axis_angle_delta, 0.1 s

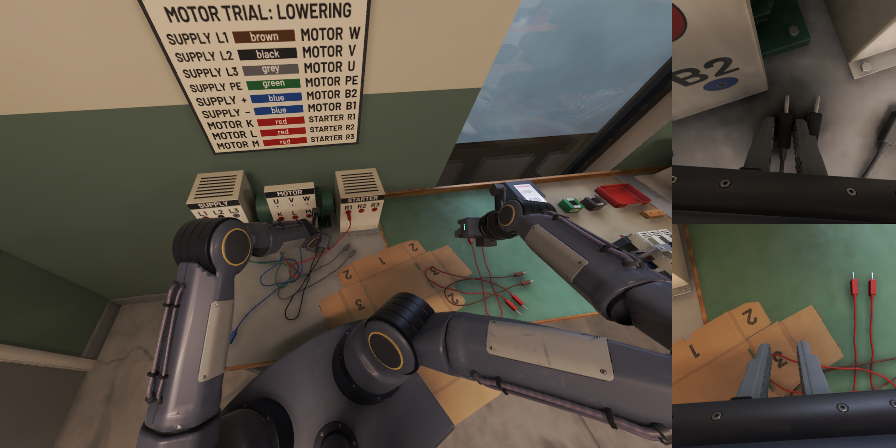R 168 -564 215, 38 -26 -89, -56 -83 0, 24. L 488 -244 15, 32 -35 -88, -74 -68 0, 18. Base. Head -31 52. Camera 36 -42 749, 53 -32 -78, -52 -85 0

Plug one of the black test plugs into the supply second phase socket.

right position: 0.0 0.0 0.0
left position: 0.0 0.0 0.0; gripper: 0.0
base: 0.0 0.0 0.0
